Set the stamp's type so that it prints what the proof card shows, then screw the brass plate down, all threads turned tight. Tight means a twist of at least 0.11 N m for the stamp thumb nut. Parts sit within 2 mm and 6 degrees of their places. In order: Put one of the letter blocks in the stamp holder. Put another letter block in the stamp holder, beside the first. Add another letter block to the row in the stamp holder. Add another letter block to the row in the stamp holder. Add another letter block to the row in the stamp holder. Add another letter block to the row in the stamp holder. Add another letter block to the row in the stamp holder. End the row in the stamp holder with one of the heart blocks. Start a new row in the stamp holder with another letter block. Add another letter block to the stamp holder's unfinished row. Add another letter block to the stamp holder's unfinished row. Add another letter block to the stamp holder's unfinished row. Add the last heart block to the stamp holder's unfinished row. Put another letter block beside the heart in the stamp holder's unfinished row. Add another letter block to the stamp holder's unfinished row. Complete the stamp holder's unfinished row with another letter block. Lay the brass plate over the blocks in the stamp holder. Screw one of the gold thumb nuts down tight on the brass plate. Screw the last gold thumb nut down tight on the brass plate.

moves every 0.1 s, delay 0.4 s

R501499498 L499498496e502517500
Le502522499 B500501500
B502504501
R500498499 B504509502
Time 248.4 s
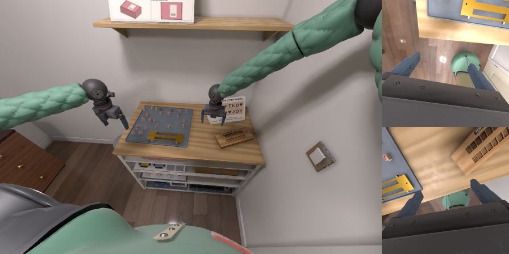C547 R534647396500600500597500478110e603500339 L403627372500600500598500478110e312564284 E512547

L497499498 B505513502
B507517503
B508522504
L499498497 B510526504
B512530505
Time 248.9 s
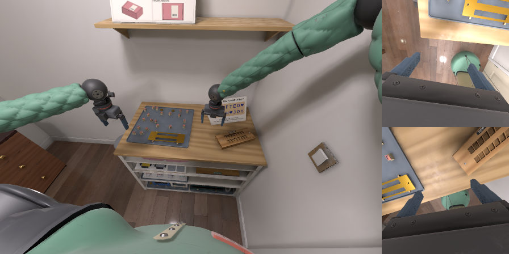C547 R533647396500600500597500478110e602500340 L402627373500600500598500478110e312567284 E512547

R501498499 B513533506
B514536506
B515538507
B516542508
B517544508
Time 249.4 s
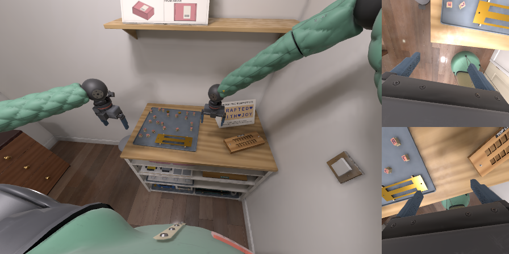C547 R533647396500600500598500478110e604500338 L402627373500600500598500478110e314567284 E512547

B517545508
B517546508
B519549508
B519549509
B518548509
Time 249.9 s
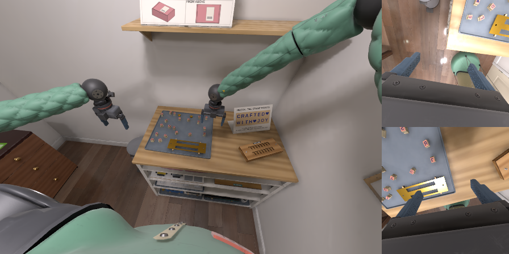C547 R533647396500600500598500478110e605500338 L403627373500600500598500478110e315567283 E512547

B519548509
L499497495 B519548508
B518546508
B518546508
B517544508
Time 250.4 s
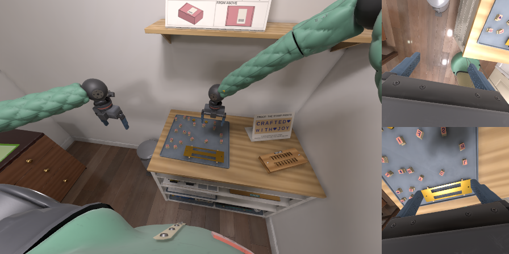C547 R533647396500600500598500478110e605500337 L403627372500600500598500478110e315567283 E512547

B515541507
B514538507
B513534507
B512531506
L499497496 B511528504
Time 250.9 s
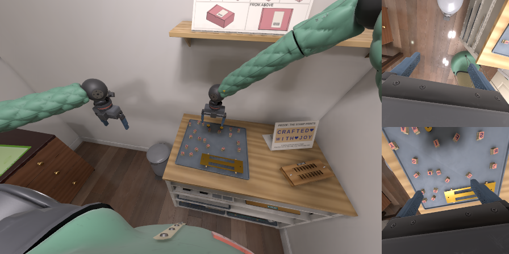C547 R534647396500600500598500478110e605500337 L403627372500600500598500478110e315567283 E512547

B510525504
B508521504
L498499497 B506516503
B505512502
B503507501
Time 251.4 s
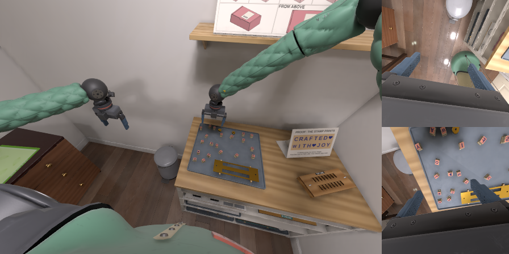C547 R534646396500600500598500478110e605500338 L403627372500600500598500478110e314567283 E512547

hold
hold
hold
hold
hold
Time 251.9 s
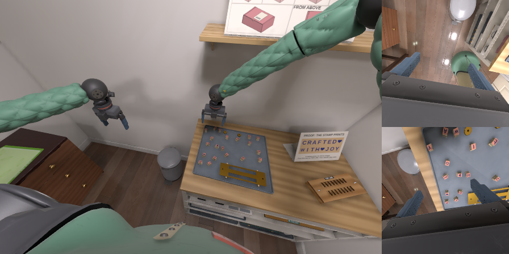C547 R534646396500600500598500478110e604500338 L403627372500600500598500478110e314567283 E512547

L497500499e502514501 E498500
L498499498 E483501
E454502
R502498498 E419504
E390505
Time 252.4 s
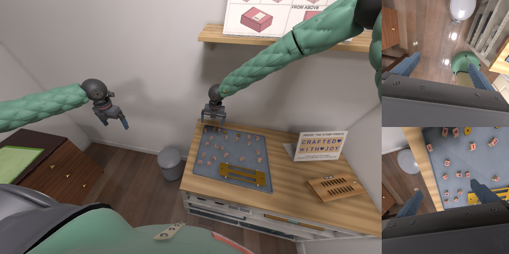C547 R533647396500600500598500478110e602500339 L402627372500600500598500478110e312568284 E512547

E372506
E369507
E381506
E410505
E446503
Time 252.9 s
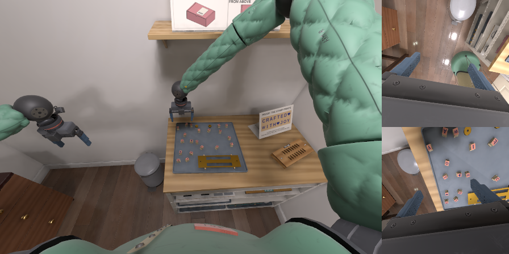C548 R476646398500600500599500513110e560500368 L361627331500600500599500513110e307570217 E492548

hold
hold
hold
hold
hold
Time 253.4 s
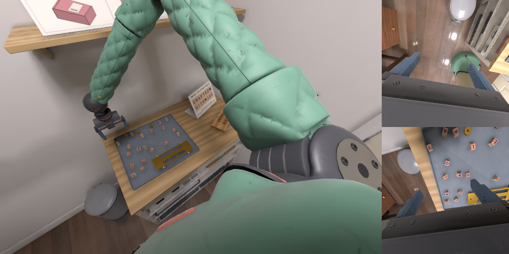C550 R397646365500600500580500560110e484500381 L330627249500600500580500560110e341570123 E462549

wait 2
R501499498499501501500
R500500494498502501500
R498502488495505502500
R495503482493507504500
R493503478491510505500e499519507
R490503472488513506500e500522509
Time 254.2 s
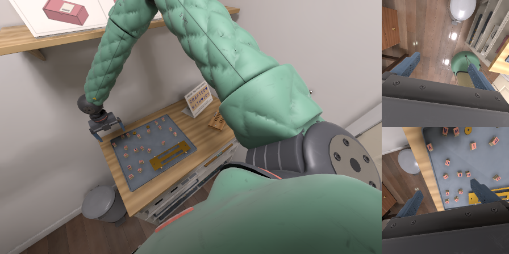C550 R394646362500600499579501561110e482500381 L330627246500600500579500562110e343570121 E462549

R487502468485515507500e503526512
R485500465483518507500e505530514
R483497463480521507500e506534515
R481494463478523507500e508536516
R479490464476526506500
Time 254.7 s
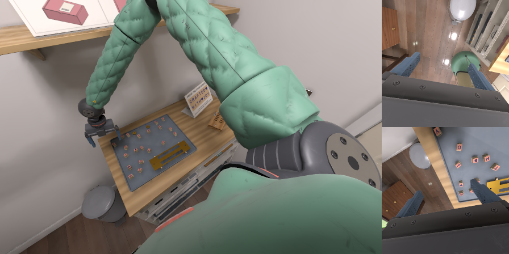C550 R389648351490598483588517544110e484505384 L330627246500600500579500562110e343570121 E462549

R477486467474529505500
R475481472472531505500
R474478479469533504500
R475476488468535502500
R476476497466537500500
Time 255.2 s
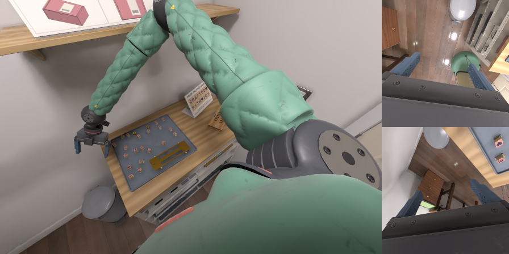C550 R378646331466583457594535493110e488518391 L330627246500600500579500562110e343570120 E462549

R478475507464538499500
R482478517463539498500
R487482528462539497500
R492488537461540496500e529554508
R500495544462540495500e529553505
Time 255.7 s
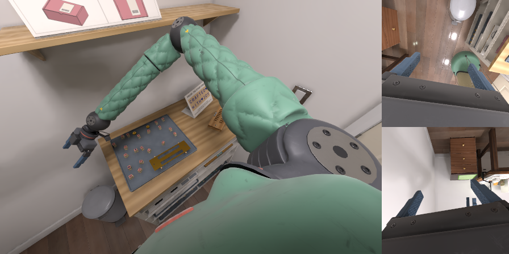C550 R364635324431553450564511424110e498538399 L330627246500600500579500562110e343570120 E462549

R508503549461541493500e531552503
R517511553460541492500e532549501 L502498497
R525518553462540492500
R534525552463541492500
R541530547464540491500
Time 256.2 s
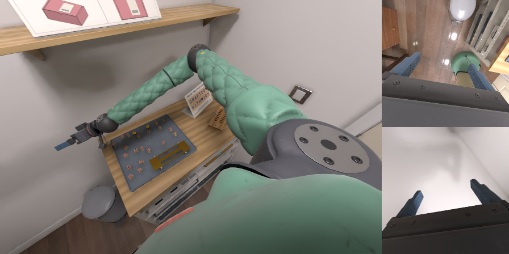C550 R359629343408535482495446416110e514561404 L330627246500600500579500562110e343570120 E462549

R548534543466539490500e533537494
R553536537468538489500e532534493
R556537529470536489500e530530492
R557536522472535489500e529526492
R559534517474534489500e528524491
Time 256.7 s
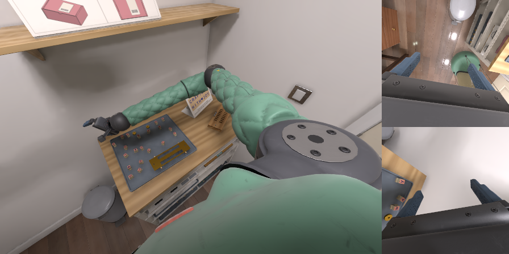C550 R375642370417552521446416494110e533583404 L330626246500600500579500562110e342570120 E462549

R557531511476532489500e526522491
R555528506478529489500e523519491
R552524502481527489500e521517491
R551521500483526489500e520515491
R548517497484523490500e519512492
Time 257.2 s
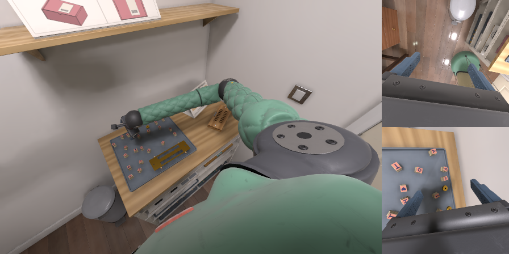C550 R405661383449580530454445569110e552598400 L329627246500600500579500562110e342570120 E462549

R544513495486521490500e517512492
R540511495488519490500e514512492
R535508494490516491500e511509493
R531506495491513492500e510506495
R527504495493511493500e508505496
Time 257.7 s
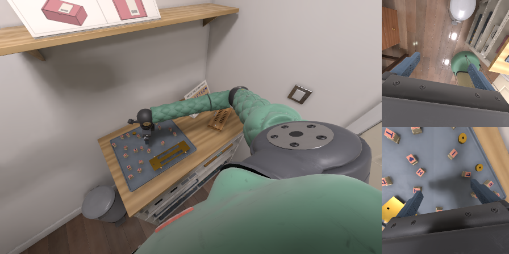C550 R432674383478596517488480597110e567606395 L329627246500600500579500562110e342570120 E462549

R523503495494509494500e505506496
R517501496496507495500e503505497
R512500498497505496500e500504498
R508500499
hold
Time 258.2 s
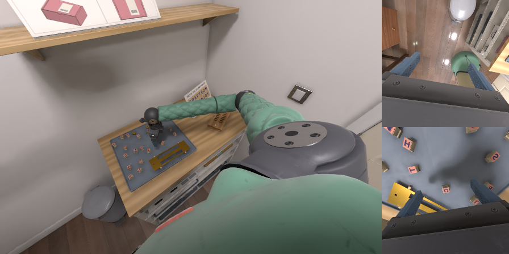C550 R448678380495600504513497599110e576610391 L329627246500600500579500562110e342570120 E462549

R502499500500500500500
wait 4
R501498499
hold
R502498500
hold
hold
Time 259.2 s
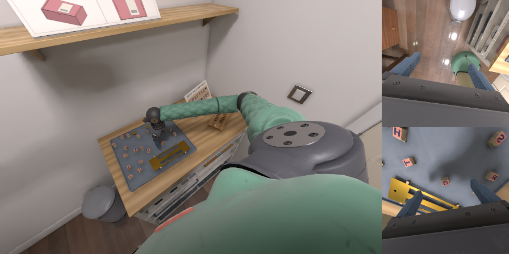C550 R453678379500600500519500598110e578611390 L329627246500600500579500562110e342570120 E462549

R501499499500500500460
R501500499500501500460
R502501500500501501460
R502502500500500501460
R502504500500500500463 L502498498
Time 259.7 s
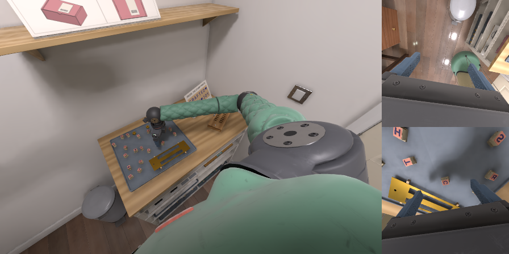C550 R453678379500600500519500598110e578611390 L329627246500600500579500562110e342570120 E462549

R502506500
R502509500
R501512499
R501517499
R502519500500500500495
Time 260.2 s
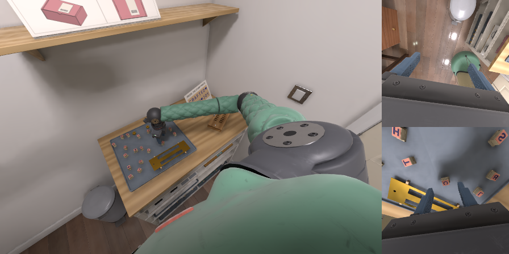C550 R453679379500600500520500598045e578611390 L329627246500600500579500562110e342570120 E462549

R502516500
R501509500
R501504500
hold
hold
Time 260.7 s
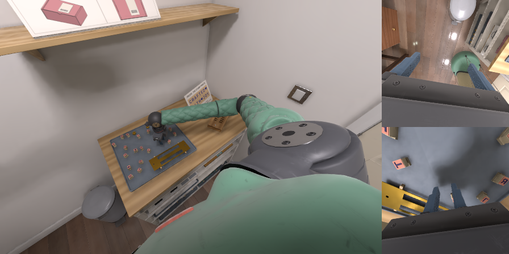C550 R453688379500600500520500598028e578615388 L329627246500600500579500562110e341570121 E462549

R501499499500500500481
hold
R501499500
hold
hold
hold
